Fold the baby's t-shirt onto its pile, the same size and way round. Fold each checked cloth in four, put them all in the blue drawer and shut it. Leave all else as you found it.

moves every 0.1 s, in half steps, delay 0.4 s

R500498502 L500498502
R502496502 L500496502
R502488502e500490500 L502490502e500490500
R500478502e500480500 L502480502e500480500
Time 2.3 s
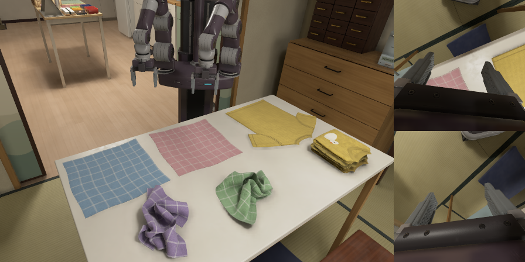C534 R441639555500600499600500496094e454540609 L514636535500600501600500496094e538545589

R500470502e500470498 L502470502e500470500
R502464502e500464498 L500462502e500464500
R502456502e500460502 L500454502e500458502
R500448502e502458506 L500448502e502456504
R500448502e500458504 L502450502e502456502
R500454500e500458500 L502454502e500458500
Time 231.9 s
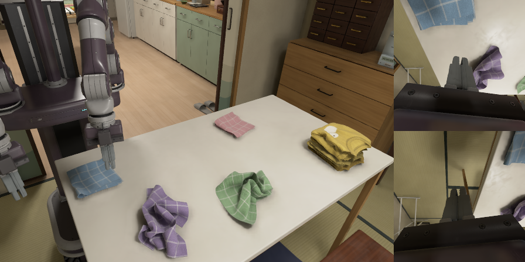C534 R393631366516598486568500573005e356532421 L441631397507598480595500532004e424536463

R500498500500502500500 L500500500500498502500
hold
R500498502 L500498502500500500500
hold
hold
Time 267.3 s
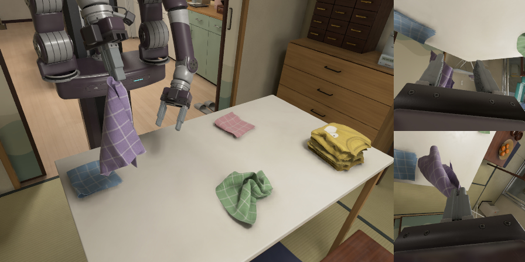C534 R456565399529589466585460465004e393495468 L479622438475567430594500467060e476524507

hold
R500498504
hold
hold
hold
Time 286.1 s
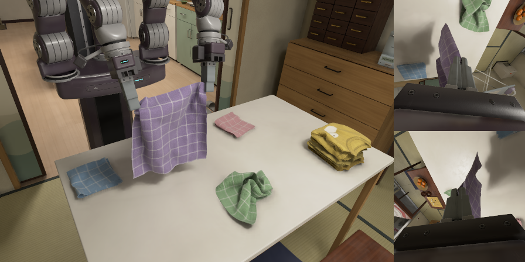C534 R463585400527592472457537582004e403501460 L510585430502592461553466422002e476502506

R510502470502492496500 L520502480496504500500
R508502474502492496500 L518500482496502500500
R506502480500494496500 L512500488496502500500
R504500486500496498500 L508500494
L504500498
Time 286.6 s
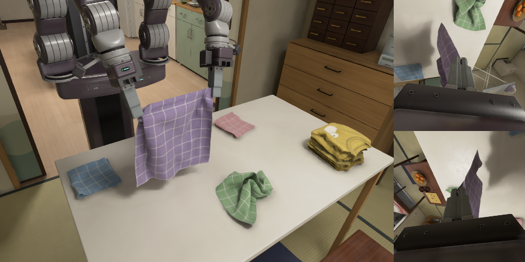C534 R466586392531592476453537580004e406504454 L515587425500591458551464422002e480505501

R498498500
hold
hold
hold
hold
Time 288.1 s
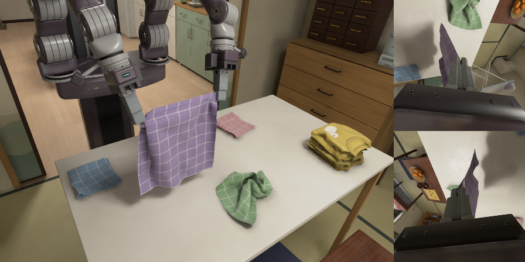C534 R468587388534591479450537578004e407506449 L518587422499590457550463422002e483507499

hold
hold
hold
hold
hold
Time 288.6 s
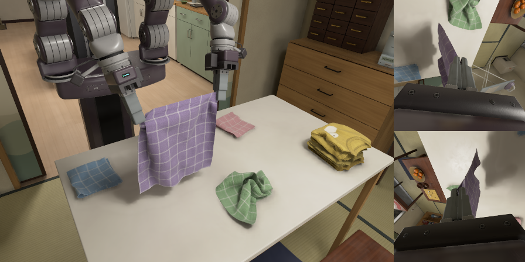C534 R468587388534591479450537578004e407506449 L518587422499590457550463422002e483507499

hold
R494504504 L496504506
R492512508 L494512510
R490522512 L492520514502500498500
R488530516500502502500 L492528518
R484536520500502504500 L488536522502500500500
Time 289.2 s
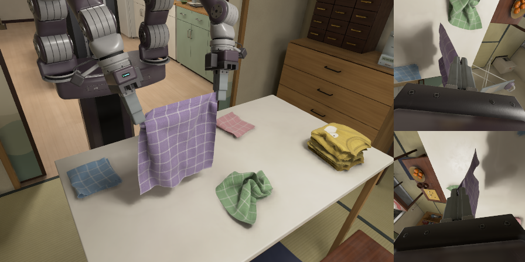C534 R468587388534591479450537578004e407506449 L518587422499590457550463422002e483507499

R482538522 L486538524502498500500
R480540526502500504500 L484538528504498498500
R478542530 L480542532
R472546536502502504500 L476546538504500500500
R468550544502502506500 L472550546506500500500
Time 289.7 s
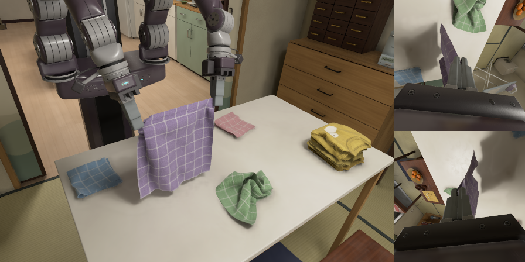C534 R466594391533592478450536579004e407507450 L516594425499591458550464421002e483507499

R465552550 L469552552506500500500
R463554552502500504500 L467554554506498500500
R461556554504500506500 L465556556508498500500
R461556554504502506500 L465554556508500500500
R463554552504502506500 L465552552506500500500
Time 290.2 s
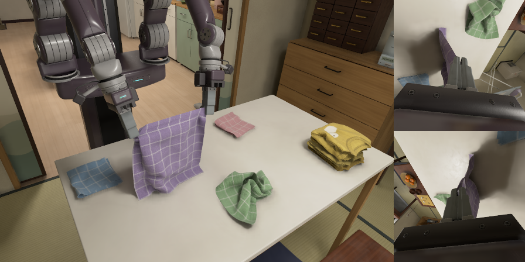C534 R460606400530593480449533580004e408508451 L511607433500592461550466420002e482508500

R466550548 L467552550506500500500
R466548546504500504500 L469550550506500502500
R468548546504500504500 L470548548506500502500
R468550546504500504500 L470550548506498500500
R466554548504500504500 L467552550506498500500
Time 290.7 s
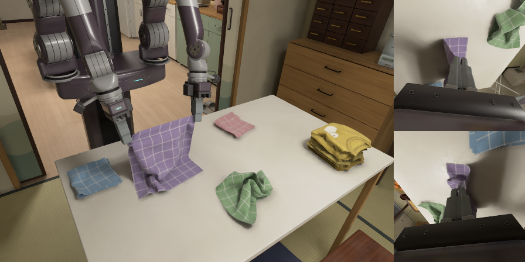C534 R452622413526595483449529581004e409510452 L502622447500594466551471419002e480511501

R465554550504500504500 L469552550506500502500
R466552548504500504500 L469552550506500502500
R466550546504500504500 L470550548506500500500
R468550546502502504500 L470548546506500500500
R470544542502502504500 L472544542504500502500
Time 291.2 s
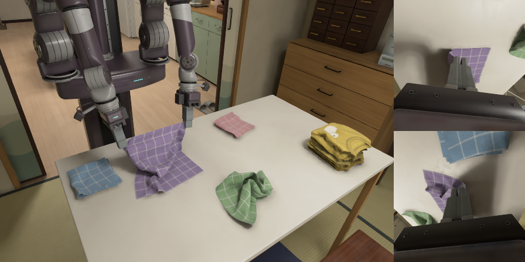C534 R444636425523596486448524582004e408518455 L494636459500596471552475418002e478519504

R474540538504500504500 L476540540504500502500
R478534534e498518508 L480534534e494524508
R480528528502500502500 L482528528504500500500
R482522520 L488520520
R490514512e488516512 L492512512e498506500
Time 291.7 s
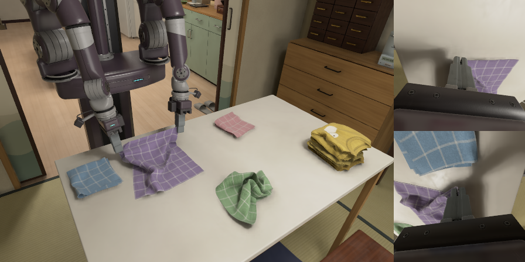C534 R436649437520597489448520583004e405529461 L487650471498597476552480417002e474530509

R494506506e494510506 L496504508e504500494
Re500502500 L498500506
hold
hold
R496498504502500502505 L498498502502500502510
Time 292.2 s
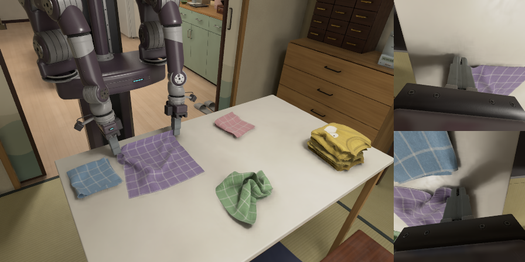C534 R432656443519598491447518583004e403535464 L483656477498597478553482417002e473535510

R494498506502500502513 L498498506504500502514
R492498508504500504500 L498498510504500502500
R490498510504500504500 L496498512504500504500
R486498512506500504500 L492498516506500504500
R484498516506500504500 L490498520506500504503
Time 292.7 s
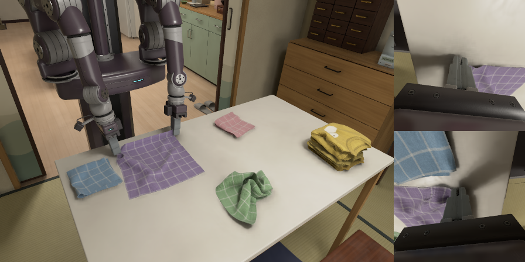C534 R432656444518598492447517583007e403535463 L483657478497598478553483417012e473535509

R482498518508500504500 L490498522506500504500
R480498520508500504504 L490498526508500504500
R482498516506500504500 L492498522508500504500
R488496512504500504500 L494496516506500504504
R496484504504500504500 L498484506
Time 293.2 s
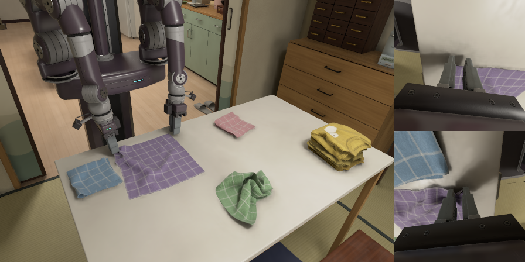C534 R428656447514599497446511584017e405532461 L481656482494598483553489416019e476533507

R502468498504500502506 L500470498502500502503
R506450494 L502448490
R508434492 L504434486502500500503
R510426492 L504428486
R510430492502500502504 L504430486
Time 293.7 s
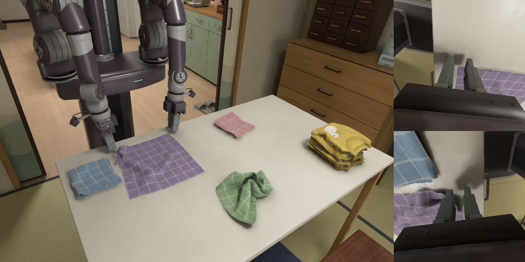C534 R426654450511599501446505584021e406530460 L480655486491599488553495416023e478530505

R508446494e508464490 L502444488500500502500e494450508
R506462496 L502462492
R502478498 L500478498
hold
R500498500
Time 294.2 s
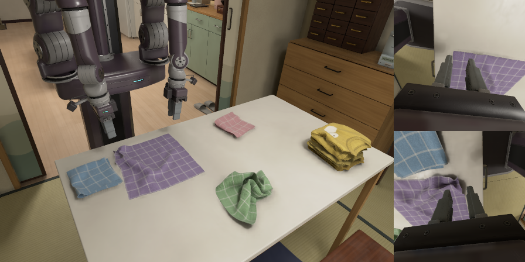C534 R428637448511599503446504584031e408513458 L481637483491599489554496416029e478513502

hold
hold
R500498502500502500500 L500498498500498500500
R502498504500504500500 L500496494500496500500
R506496504498508500500 L502496490500492500500
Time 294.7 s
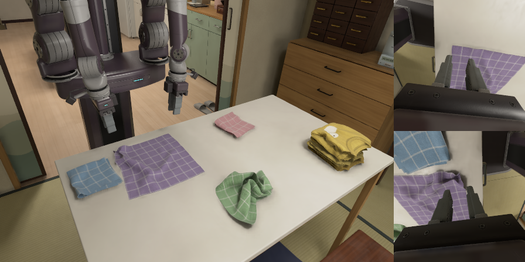C534 R429632447511599503446503584031e408508458 L481632482490599490554497416029e477509503

R508494504498510500500 L504494486500490500503
R510492506500514502500 L504492480500486500500
R514490506500518502500 L506490476500482500500
R516490508500520500500 L508490470500480500500
R518490510500522500503 L508490466500478500500
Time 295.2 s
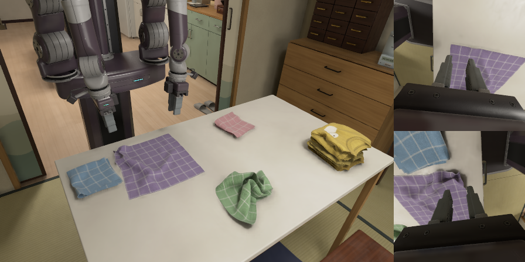C534 R430632447511599502449503586031e409508459 L481632481490599489556497418029e478508502

R520488510500524502500 L508486464500476500500
R522486510500528502500 L510486460500472500500
R524486510500530502500 L510486456500470500500
R526484510500532502500 L510484454500468500500
R526482512500534502500 L512482452500466500500
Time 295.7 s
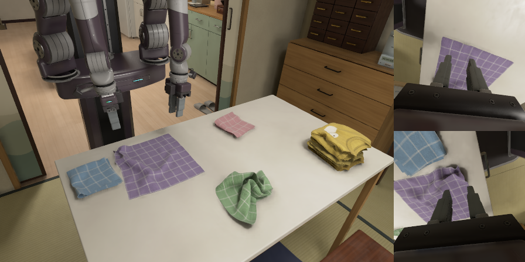C534 R434630449510600500465503594033e413506460 L483630473492599489570497428032e478507497

R528482514500534502500 L512480452500466500503
R528482514500536502500 L513482450500464500500
R528482514502536502503 L513482448500464500500
R530482514502536502500 L513482446500464500500
R530484514502536502500 L513482448500464500500
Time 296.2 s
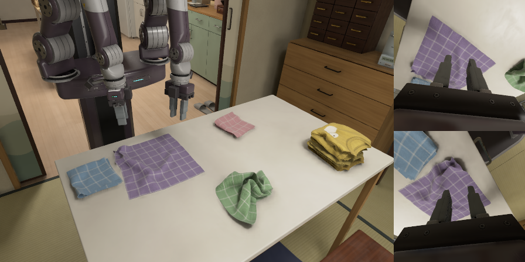C534 R441626452507600498492503600034e416503464 L487626461496599488587498451032e478506493

R530484516502536502500 L513482450500464502500
R528484516502536502500 L513482450500464502503
R528484514502536502500 L513484450500464500500
R528484514502534502500 L511484450500464500500
R526484514502532500500 L510484454500466502500
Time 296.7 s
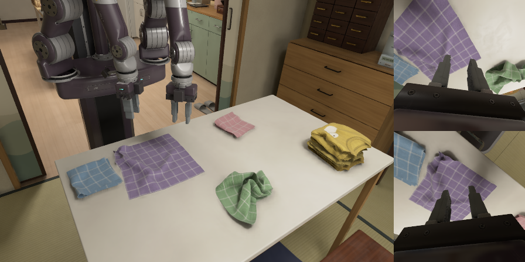C534 R449622455504600497526502597037e417502469 L490622447500599489598498482035e476508489

R524484514502532500503 L510484456500468502500
R524486514502530502500 L510486458500470500500
R524488514500528500500 L510486460500472500500
R522488512500526500500 L508486464500474500500
R518488510502524500500 L508488466498478500500
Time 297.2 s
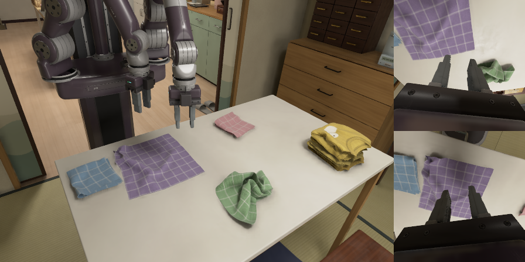C534 R457617459502600498556501583037e418503472 L494618433502600491599499516035e476512484

R516488510502522500500 L506490470498480500500
R514490508502518500500 L504490474500482500503
R512492506502514500500 L504492480500484500500
R508494506500512500500 L504494484498488500500
R506496506500508500500 L502494488498492500500
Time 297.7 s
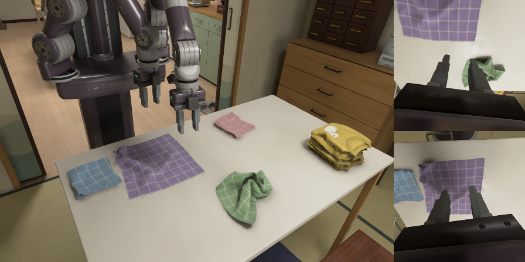C534 R464614462500600499577500564040e420504474 L497614421504600492590500543038e477517479

R502496504500504500500 L500494494500496500500
R500498502 L498496498500498500500
hold
hold
hold
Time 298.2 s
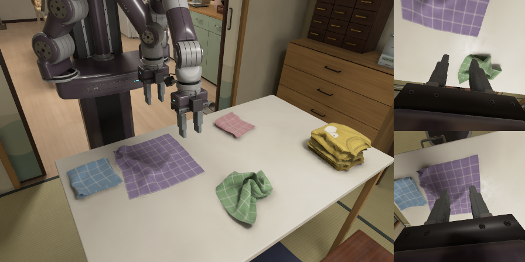C534 R467612464500600500584500555040e421504474 L498613416505600492585500553041e477520477

B499496500
B495484499
L496498500 B491470498
B489462498
B489464498
B492476499
